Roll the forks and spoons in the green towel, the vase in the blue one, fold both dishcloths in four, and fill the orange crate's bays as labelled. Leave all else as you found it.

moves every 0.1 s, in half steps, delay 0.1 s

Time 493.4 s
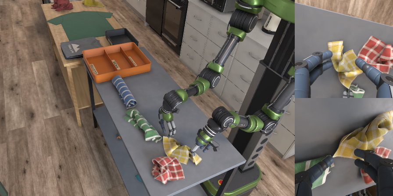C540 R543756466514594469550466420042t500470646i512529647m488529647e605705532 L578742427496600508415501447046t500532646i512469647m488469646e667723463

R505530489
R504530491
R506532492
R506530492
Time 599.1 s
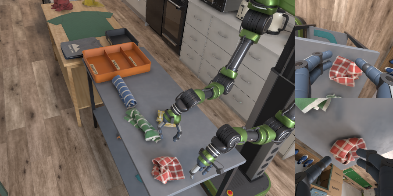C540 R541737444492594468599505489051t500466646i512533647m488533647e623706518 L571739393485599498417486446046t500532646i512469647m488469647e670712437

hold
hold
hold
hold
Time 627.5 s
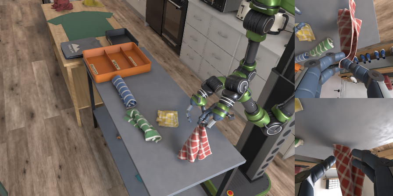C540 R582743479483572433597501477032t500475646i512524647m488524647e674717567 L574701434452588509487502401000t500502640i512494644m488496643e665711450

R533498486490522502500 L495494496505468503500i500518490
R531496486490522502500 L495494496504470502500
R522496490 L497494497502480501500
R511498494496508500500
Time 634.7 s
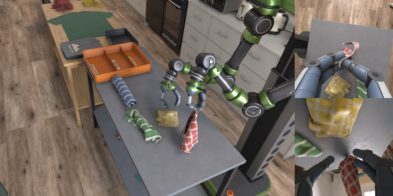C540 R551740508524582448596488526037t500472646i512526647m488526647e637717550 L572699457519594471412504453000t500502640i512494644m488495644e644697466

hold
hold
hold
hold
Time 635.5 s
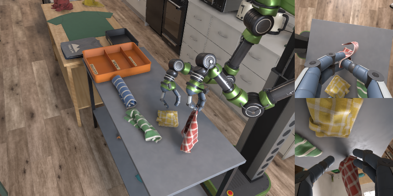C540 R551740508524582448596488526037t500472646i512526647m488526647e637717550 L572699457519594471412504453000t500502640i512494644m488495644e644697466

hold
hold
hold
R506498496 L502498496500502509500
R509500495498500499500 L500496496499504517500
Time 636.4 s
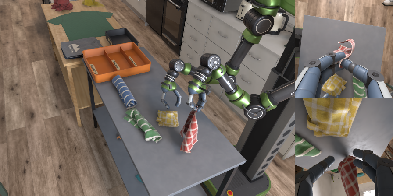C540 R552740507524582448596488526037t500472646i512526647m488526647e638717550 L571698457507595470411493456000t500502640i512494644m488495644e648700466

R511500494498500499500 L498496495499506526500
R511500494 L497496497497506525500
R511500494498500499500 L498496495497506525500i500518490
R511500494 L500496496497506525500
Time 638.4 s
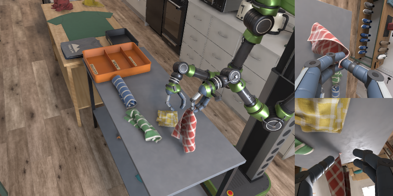C540 R559741503526579444596487526037t500472646i512526647m488526647e644718551 L566696454449581470425441470000t500501640i512494644m488495644e674714460

L503498499
hold
hold
hold
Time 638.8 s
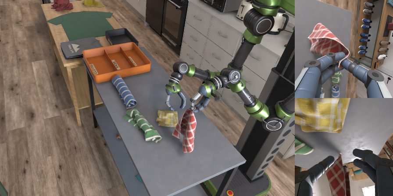C540 R559741503526579444596487526037t500472646i512526647m488526647e644718551 L566696454449581470425441470000t500501640i512494644m488495644e674714460

hold
hold
hold
hold
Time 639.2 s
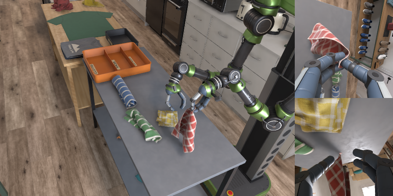C540 R559741503526579444596487526037t500472646i512526647m488526647e644718551 L566696454449581470425441470000t500501640i512494644m488495644e674714460

hold
hold
hold
hold
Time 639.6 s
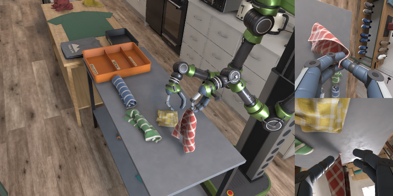C540 R559741503526579444596487526037t500472646i512526647m488526647e644718551 L566696454449581470425441470000t500501640i512494644m488495644e674714460

hold
hold
hold
hold
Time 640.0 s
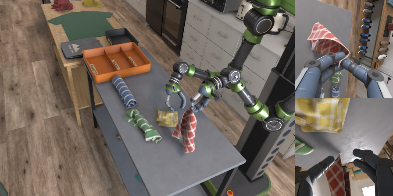C540 R559741503526579444596487526037t500472646i512526647m488526647e644718551 L566696454449581470425441470000t500501640i512494644m488495644e674714460

hold
hold
hold
hold
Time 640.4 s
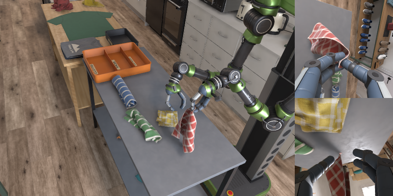C540 R559741503526579444596487526037t500472646i512526647m488526647e644718551 L566696454449581470425441470000t500501640i512494644m488495644e674714460

hold
hold
hold
hold
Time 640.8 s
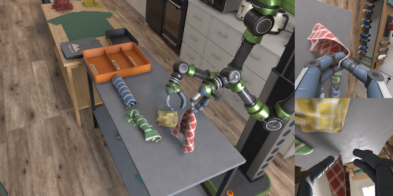C540 R559741503526579444596487526037t500472646i512526647m488526647e644718551 L566696454449581470425441470000t500501640i512494644m488495644e674714460

hold
hold
hold
hold
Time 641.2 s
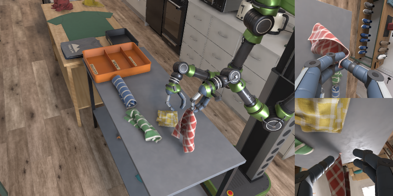C540 R559741503526579444596487526037t500472646i512526647m488526647e644718551 L566696454449581470425441470000t500501640i512494644m488495644e674714460

hold
hold
hold
R518496484497512503500t500501500
R533494471493526506500
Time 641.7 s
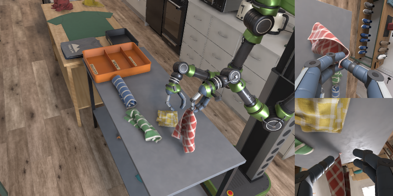C540 R559741503526579444596487526037t500472646i512526647m488526647e644718551 L566696454449581470425441470000t500501640i512494644m488495644e674714460

R544492461490536508500
R548490458488538508500
R548488458488538508500
R546490457488538508500
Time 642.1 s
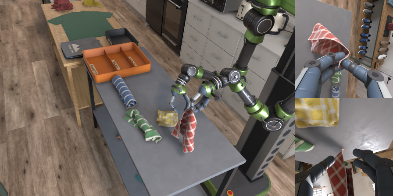C540 R564740497512577437599492509036t500473646i512526647m488526647e657719553 L567696454449581470425441470000t500501640i512494644m488495644e674714460

R545490459488538508500
R546492457488538508500
R548490458487538509500
R546490457489538510500
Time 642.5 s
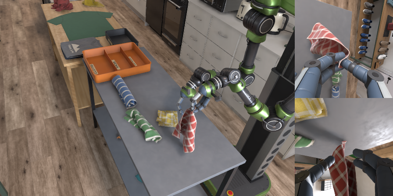C540 R572738490493572431599496485036t500473646i512526647m488526647e671718558 L566696454449581470425441470000t500501640i512494644m488495644e674714460

R545490455490538508500
R538490451490538508500
R529490445490538507500
R521490439490538507500
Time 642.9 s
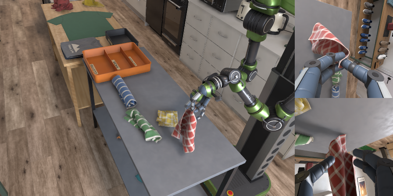C540 R579737482473567431593500463036t500473646i512526647m488526647e676716568 L567696454449581470425441470000t500501640i512494644m488495644e674714460

R515490434490538507500
R511492433493538506500
R508492429493536506500
R507492437494532504500
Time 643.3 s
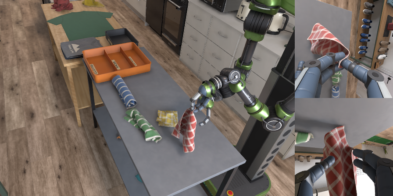C540 R581735471455562436582501443036t500473646i512526647m488526647e667718568 L566696454449581470425441470000t500501640i512494644m488495644e674714460

R506494459497520503500
Rm500499500
R503498497
R504498502500500500500
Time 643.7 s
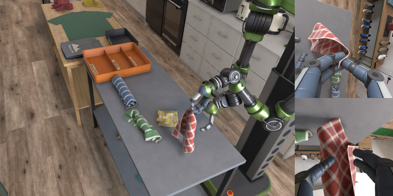C540 R582734462444559442573501431036t500473646i512526647m488526647e661719560 L566696454449581470425441470000t500501640i512494644m488495644e674714460

hold
hold
hold
hold
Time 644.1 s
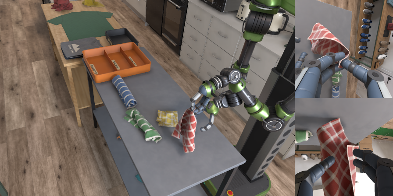C540 R582734463444560442573501431036t500473646i512526647m488526647e661719560 L567696454449581470425441470000t500501640i512494644m488495644e674714460

hold
hold
hold
hold
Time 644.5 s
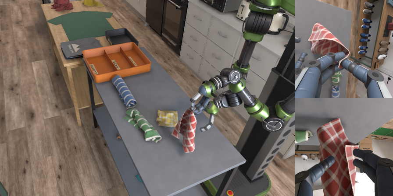C540 R582734463444560442573501431036t500473646i512526647m488526647e661719560 L567696454449581470425441470000t500501640i512494644m488495644e674714460

hold
hold
hold
hold
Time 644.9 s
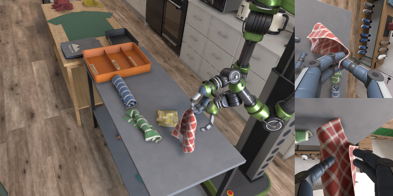C540 R582734463444560442573501431036t500473646i512526647m488526647e661719560 L567696454449581470425441470000t500501640i512494644m488495644e674714460

hold
hold
hold
hold
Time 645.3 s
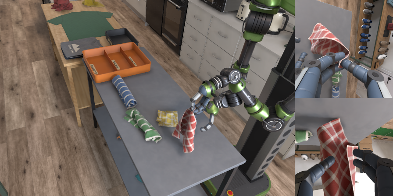C540 R582734463444560442573501431036t500473646i512526647m488526647e661719560 L567696454449581470425441470000t500501640i512494644m488495644e674714460

hold
hold
hold
hold
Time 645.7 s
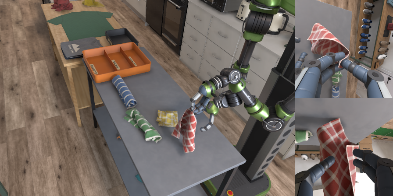C540 R582734463444560442573501431036t500473646i512526647m488526647e661719560 L567696454449581470425441470000t500501640i512494644m488495644e674714460

hold
hold
hold
hold
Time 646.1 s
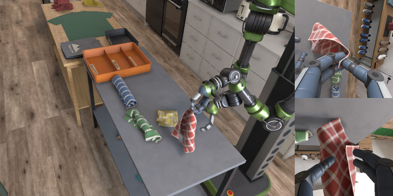C540 R582734463444560442573501431036t500473646i512526647m488526647e661719560 L567696454449581470425441470000t500501640i512494644m488495644e674714460

hold
hold
hold
hold
R499502493494498504500
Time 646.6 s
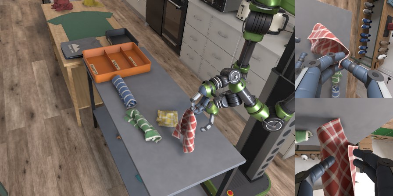C540 R582734463444560442573501431036t500473646i512526647m488526647e661719560 L567696454449581470425441470000t500501640i512494644m488495644e674714460

R495506487489494510500
R492510483485492513500
R492510483485492513500
R492510483486492511500
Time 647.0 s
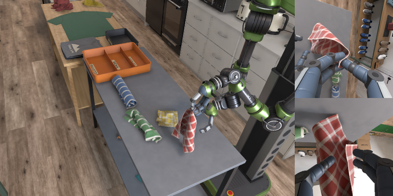C540 R581735460443553437575500434036t500473646i512526647m488526647e661719561 L567696454449581470425441470000t500501640i512494644m488495644e674714460

R492510483487494509500t500501500i500499500m500499500
R490510482490494508500i500498500
R489510482
R489510480497498503500
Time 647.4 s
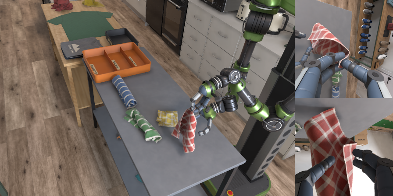C540 R579737457443545431577500437034t500474646i512525647m488525647e662719562 L567696454449581470425441470000t500501640i512494644m488495644e674714460

R488510479
R488512479
R487510481
R487510481
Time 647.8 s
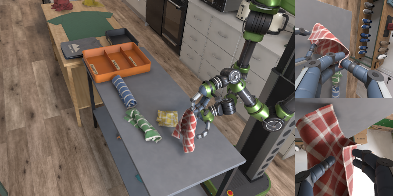C540 R576740453443544430578500437034t500474646i512524647m488525647e661719559 L566696454449581470425441470000t500501640i512494644m488495644e674714460

R489510482
hold
R498502495
hold
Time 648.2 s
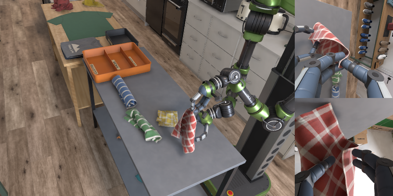C540 R574741450443544430578500437034t500474646i512524647m488525647e659719555 L566696454449581470425441470000t500501640i512494644m488495644e674714460

hold
hold
hold
hold
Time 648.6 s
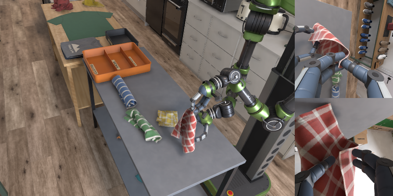C540 R574741450443544430578500437034t500474646i512524647m488525647e659719555 L567696454449581470425441470000t500501640i512494644m488495644e674714460

hold
hold
hold
hold
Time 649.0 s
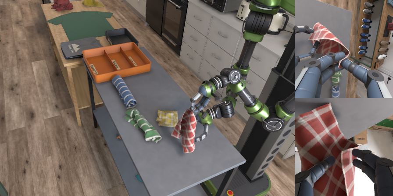C540 R574741450443544430578500437034t500474646i512524647m488525647e659719555 L567696454449581470425441470000t500501640i512494644m488495644e674714460

hold
hold
R501498498t500501500i500499500m500499500
Rt500508498i500494498m500494498
R501496498t500504500i500496500m500496500
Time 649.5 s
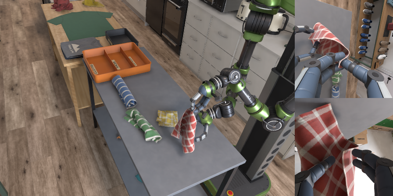C540 R574741450443544430578500437033t500474646i512524647m488525647e659719555 L567696454449581470425441470000t500501640i512494644m488495644e674714460

Rt500505500i500495500m500495500
R501496498t500503501i500497501m500497501
Rt500504500i500495500m500495500
R501496498t500505500i500495500m500495500
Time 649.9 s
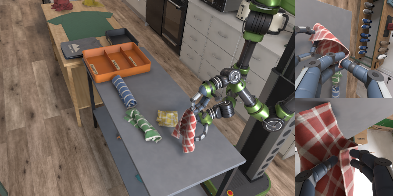C540 R574741450443544430578500437022t500480645i512519647m488519647e659719555 L567696454449581470425441470000t500501640i512494644m488495644e674714460

Rt500505500i500495500m500495500
R501496498t500505500i500495500m500495500
Rt500505500i500495500m500495500
Rt500505500i500495500m500495500
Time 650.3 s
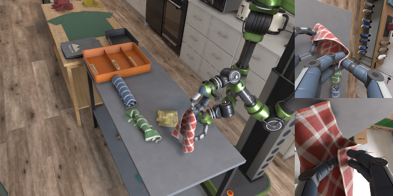C540 R574741450443544430578500437011t500486645i512514647m488514647e658719554 L567696454449581470425441470000t500501640i512494644m488495644e674714460

Rt500505500i500495500m500495500
Rt500505500i500495500m500495500
Rt500505500i500495500m500495500
Rt500505500i500495500m500495500
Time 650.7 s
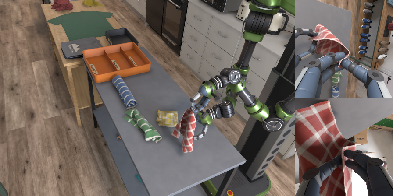C540 R574740449443544430578500437000t500492645i512508647m488508647e658719554 L567696454449581470425441470000t500501640i512494644m488495644e674714460

R502498501t500505500i500494500m500494500
Rt500505499i500495499m500495499
Rt500515492i500487494m500487494
Rt500527484i500478488m500478488
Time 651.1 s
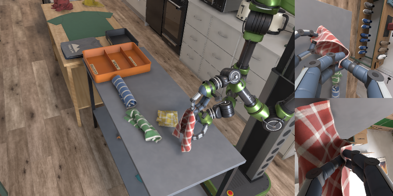C540 R574740449443544430578500437000t500493647i512506648m488506648e658719554 L567696454449581470425441470000t500501640i512494644m488495644e674714460

R502498501t500532478i500473484m500473484
hold
hold
hold
